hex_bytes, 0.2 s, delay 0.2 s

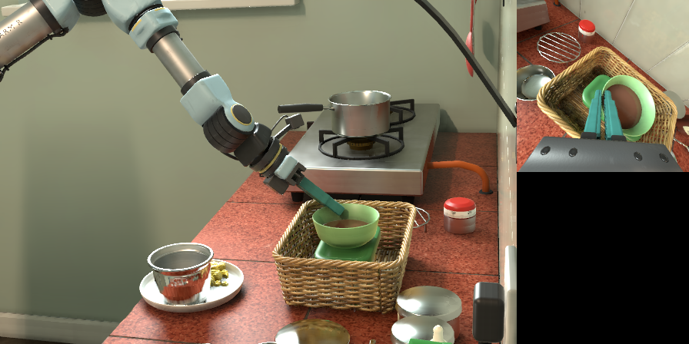R 103 507 1294, 73 68 5, 28 -23 -93, 5. Camera 627, -2 32 95, 100 7 0

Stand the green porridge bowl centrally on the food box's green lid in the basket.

81080B7E9800800800FFF
